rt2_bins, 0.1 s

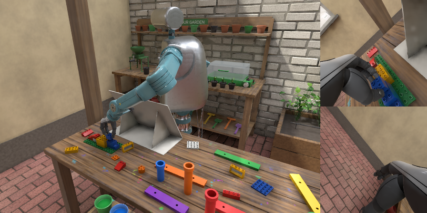R 98 -580 217, 0 0 -100, 97 -26 0, 96, tips 15 -12 123, 21 106 124, 4 106 125. L 393 378 80, 0 -1 -100, -89 46 -1, 25, tips 16 -26 124, 25 -66 125, 7 -66 125. Base. Camera 34 1312 654, 8 -91 -40, -100 -8 -2

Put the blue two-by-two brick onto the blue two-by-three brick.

0 128 128 128 128 128 128 0 128 128 128 128 128 128 128 128 128 128 129 127 127 128 128 227 128 128 128 128 128 128 128 128 128 128 128 128
